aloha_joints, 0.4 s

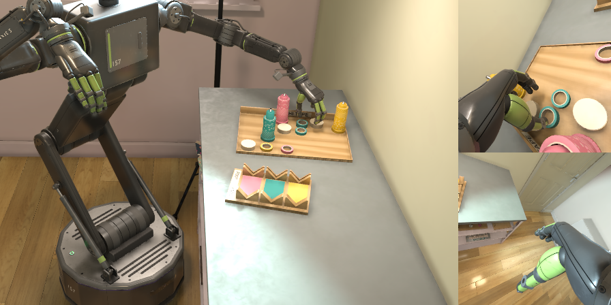R joints 117 81 -71 117 93 -98 36, 375 -360 413, 0 0 -100, 100 0 0, 96, tips 15 -12 123, 21 106 124, 4 106 125, -13 107 122, -28 104 102. L joints 7 64 -7 88 62 -48 2, 491 503 53, 8 1 -100, -100 -1 -8, 59, tips 15 -9 125, 24 -83 125, 7 -83 125, -10 -41 66, -21 -39 60. Torso joints 410. Base. Camera 1393 -1064 1081, -52 65 -56, 75 65 5
[0.121, 1.114, -0.121, 1.533, 1.083, -0.842, 0.040, 0.61, 0.015, -0.009, 0.125, 0.024, -0.083, 0.125, 0.007, -0.083, 0.125, -0.010, -0.041, 0.066, -0.021, -0.039, 0.060, 2.037, 1.411, -1.245, 2.041, 1.615, -1.716, 0.630, 1.00, 0.015, -0.012, 0.123, 0.021, 0.106, 0.124, 0.004, 0.106, 0.125, -0.013, 0.107, 0.122, -0.028, 0.104, 0.102, 0.410, 0.000, 0.000, 0.000]

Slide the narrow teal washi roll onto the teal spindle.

[0.060, 1.170, -0.099, 1.555, 1.200, -0.875, -0.045, 0.55, 0.015, -0.013, 0.125, 0.024, -0.079, 0.125, 0.007, -0.079, 0.125, -0.010, -0.041, 0.065, -0.021, -0.039, 0.060, 2.037, 1.411, -1.245, 2.041, 1.615, -1.716, 0.630, 1.00, 0.015, -0.012, 0.123, 0.021, 0.106, 0.124, 0.004, 0.106, 0.125, -0.013, 0.107, 0.122, -0.028, 0.104, 0.102, 0.410, 0.000, 0.000, 0.000]
